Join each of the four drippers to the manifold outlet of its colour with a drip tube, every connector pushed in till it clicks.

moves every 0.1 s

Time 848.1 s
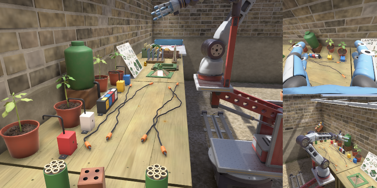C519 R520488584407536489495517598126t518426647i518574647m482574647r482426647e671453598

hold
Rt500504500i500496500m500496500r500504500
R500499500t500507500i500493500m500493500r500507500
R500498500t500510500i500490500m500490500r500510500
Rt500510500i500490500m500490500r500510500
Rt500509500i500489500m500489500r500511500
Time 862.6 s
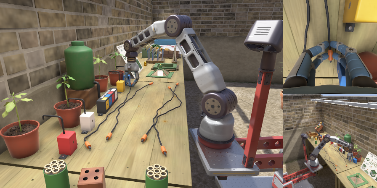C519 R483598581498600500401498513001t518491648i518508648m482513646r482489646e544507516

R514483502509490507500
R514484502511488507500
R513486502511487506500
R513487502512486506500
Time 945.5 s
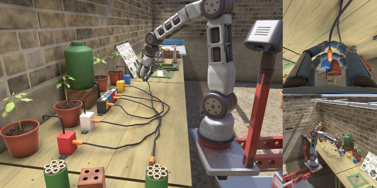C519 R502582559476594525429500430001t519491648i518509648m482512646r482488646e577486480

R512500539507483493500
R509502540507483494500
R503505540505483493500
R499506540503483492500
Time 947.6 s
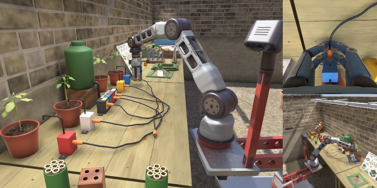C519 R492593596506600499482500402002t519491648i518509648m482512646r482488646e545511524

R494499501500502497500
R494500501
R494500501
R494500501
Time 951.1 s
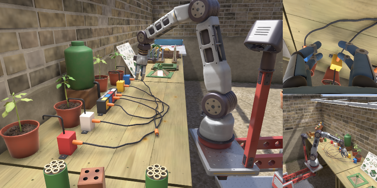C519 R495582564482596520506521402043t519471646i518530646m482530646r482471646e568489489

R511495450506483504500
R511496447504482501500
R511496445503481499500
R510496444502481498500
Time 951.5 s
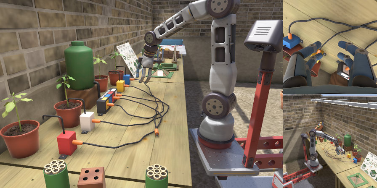C519 R499580542474594522530529409043t519471646i518530646m482530646r482471646e583485473

R510497445501481498500
R510498447501482497500
R509498454499484495500
R507498460497486493500
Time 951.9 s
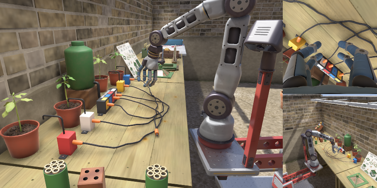C519 R503579520473595517553529421043t519471646i518530646m482530646r482471646e596486465

R506499462495486490500
R506499458495485489500
R506499455496484489500
R507499453497483491500
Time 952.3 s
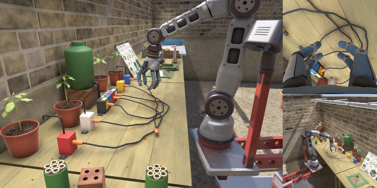C519 R506579502485599507572516433043t519471646i518530646m482530646r482471646e598486466

R508499454499484498500
R508500456501485506500
R508500463501487512500
R507500470501489513500
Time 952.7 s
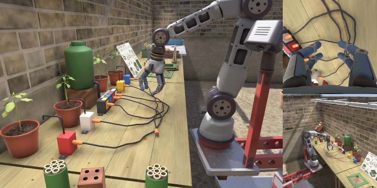C519 R508579484479598504584521451043t519471646i518530646m482530646r482471646e610488466

R506500470499489510500
R506501465498487505500
R507501457497485501500
R508501450496482499500
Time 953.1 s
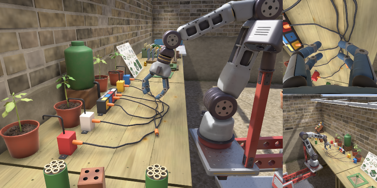C519 R511579469469595498590528466043t519471646i518530646m482530646r482471646e619490470

R509503446496481499500
R510504445497481500500
R510505444499482501500
R508506446500485501500
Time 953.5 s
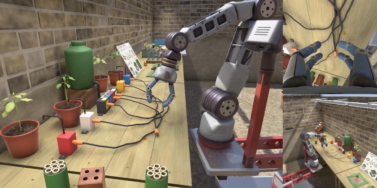C519 R514580446471595488596528490043t519471646i518530646m482530646r482471646e618490479

R506508457500491500500
R505510471500496500500
R503507486
R501503495
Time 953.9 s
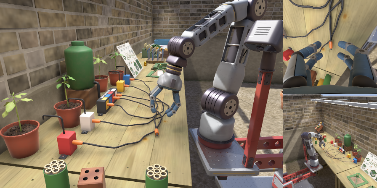C519 R516583433472595487596528499043t519471646i518530646m482530646r482471646e611489482

hold
hold
hold
R498504498501500498500t500503500i500497500m500497500r500503500
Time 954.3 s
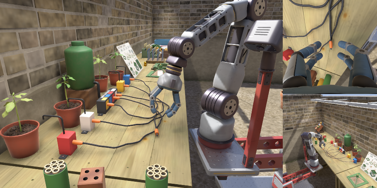C519 R516584433472595486596528499043t519471646i518530646m482530646r482471646e611489482

R496508495503500496500t500506500i500493500m500494500r500507500
R494511493506500494500t500509500i500490500m500491500r500510500
R494511493508500492500t500504500i500496500m500496500r500505500
R494513492510501490500t500504500i500496500m500496500r500505500
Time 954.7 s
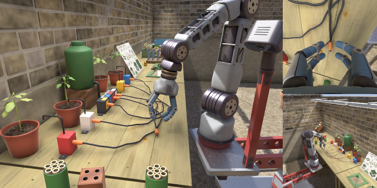C519 R514588430482598495598518501028t519478646i518522646m482523646r482479646e601486477

R494515492511501488500i500497499m500497499r500503499
R494515493511501489500t500511497i500484495m500484495r500516495
R495514494509500490500t500501500i500498500m500499500r500501500
R497515495506500493500t500504499i500495499m500495499r500506499
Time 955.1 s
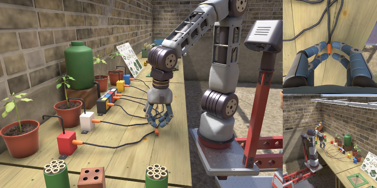C519 R512594428497600509600503501014t519484645i518514644m482515644r482487645e584485467

R497518497504500496500t500496502i500506503m500506503r500493503
R498517498m500503502
R499513499
R500507502
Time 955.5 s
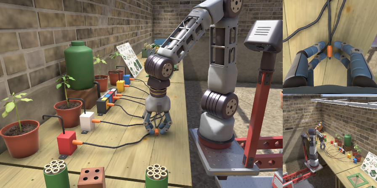C519 R512600427500599511600500501021t519481647i518519647m482519647r482481647e577486463

R500503504r500499500
R500501505
R499501505
R499501505
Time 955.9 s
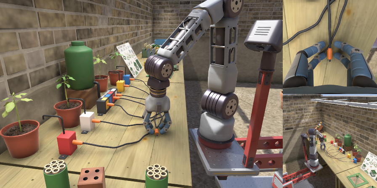C519 R511601429499599511600500501022t519481647i518519647m482519647r482481647e578486463

R499501504
Rm500501500r500499500
hold
hold
R501502502500502500500t500504500i500496500m500497500r500503500
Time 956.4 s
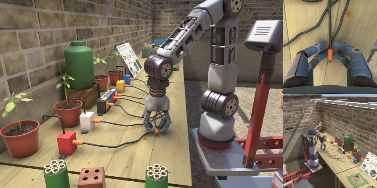C519 R511601430499599511600500501021t519481647i518519647m482519646r482481646e578486464

R501503503500503500500t500505500i500495500m500496500r500504500
Rt500505500i500494500
Rt500505500i500494500m500496501r500504501
R500503501t500505500i500494500r500504501
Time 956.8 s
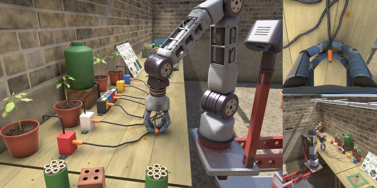C519 R511601430499599510600501499009t519488647i518512647m482516647r482484647e578486464

Rt500505500i500494500m500496500r500505500
Rt500505500i500494500m500495500r500506500
Rt500505500i500494500m500494500r500506500
Rt500506500i500493500m500499500r500501500
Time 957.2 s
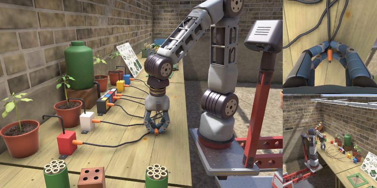C519 R511601431499599510600501499001t519491648i518509648m482514647r482485648e578486464

Rt500507499i500492499
Rt500508499i500496498m500500499
Rt500514493i500480490m500482493r500519493
R501504501501500499500t500525485i500465477m500467482r500533482
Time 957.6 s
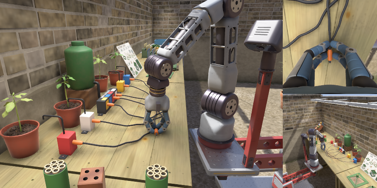C519 R511601431499599511600501499000t519493649i518508649m482513646r482487647e578486464

R501502501t500532477i500454465m500457471r500543471
R500493502500501501500m500459472
R499482504498502503500i500455466r500542472
R498476507495504506500
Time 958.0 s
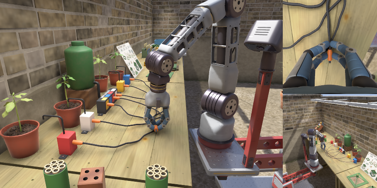C519 R511596432497600509600503497000t519493648i518508648m482512646r482488646e581486466

R497477510492508509500
R496481512491511510500
R495484514490513510500
R494486515490513510500
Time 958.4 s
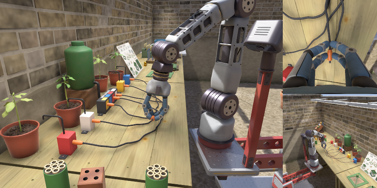C519 R509589437483599497597516479000t519493648i518508648m482512646r482488646e594486473

R493488517491514510500
R492489518492515508500
R491490520493516507500
R490490522494517504500
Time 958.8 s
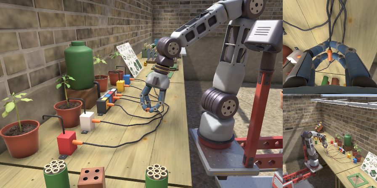C519 R505584444471595491587523457000t519493648i518507648m482511646r482488646e605487476

R489492524496518501500
R487493525497519500500
R487494525497519500500
R487495525497519500500
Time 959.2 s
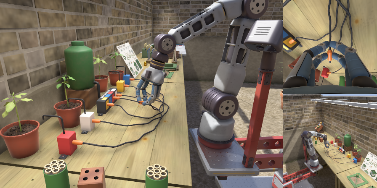C519 R500581455469595494572520434000t519493648i518507648m482511646r482488646e606487473

R486497525497519499500
R486499525497519499500
R486499525497519500500
R486500525497519501500
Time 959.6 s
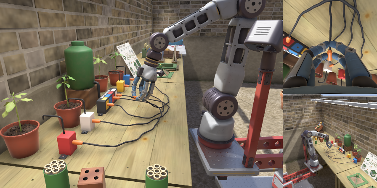C519 R495580466468595498551516416000t519493648i518507648m482511646r482488646e602486471

R485502524497519500500
R485503524497519500500
R485505524497519500500
R485505522496518497500
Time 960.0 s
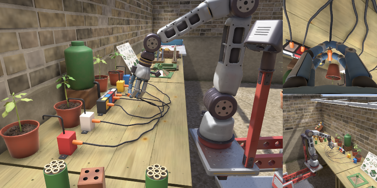C519 R489582476469595502527511404000t519493648i518507648m482511646r482488646e596486469

R484506520496517494500
R485507518497516491500
R486508517497515489500
R486510515497515488500
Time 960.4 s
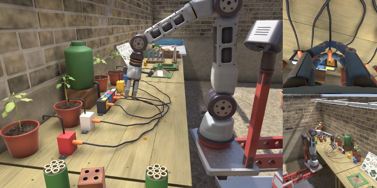C519 R483585483482598502505503400000t518493648i518507648m482511646r482488646e581486471

R485511514497514488500
R484513512498514488500
R483514510498513488500
R483515508499509491500
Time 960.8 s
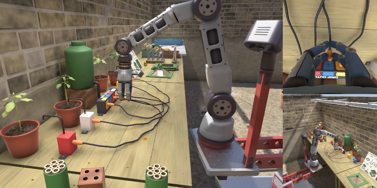C519 R477590488500600500486500401000t518493648i518507648m482511646r482488646e563488474

R484514506499505494500
R490509503
R496504500t500532479
hold
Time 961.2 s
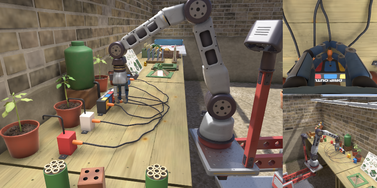C519 R473593489503600499483500401000t518493648i518507648m482511646r482488646e555491475

hold
R500500500
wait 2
R498500500500500499500
R496499501499500498500
R494499501499500496500
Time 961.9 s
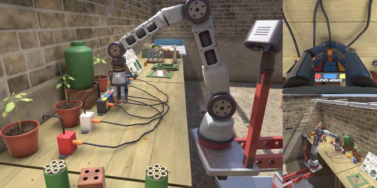C519 R472593489505600499483500401000t518493648i518506648m482511646r482488646e553491475

R494499501499500496500
R493500500500500496500
R494500501
R494501501
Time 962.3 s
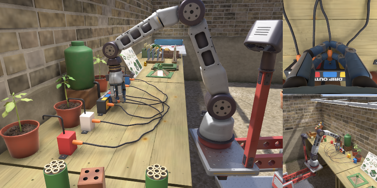C519 R470593490510599498483500401000t518493648i518506648m482511646r482488646e548493476

R494499501
R494500501
R494500501
R493500501
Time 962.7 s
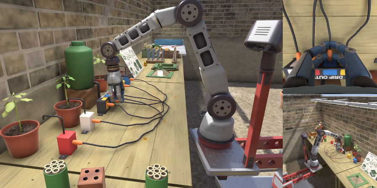C519 R468593490510599498483500401000t518493648i518506648m482512646r482488646e546494476

R493500501
R492499501
R491500501
R493500501
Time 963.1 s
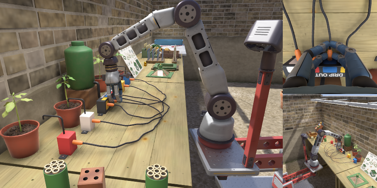C519 R466593490510599498483500401000t518493648i518506648m482511646r482488646e544495477

hold
hold
R498500500
R501500500
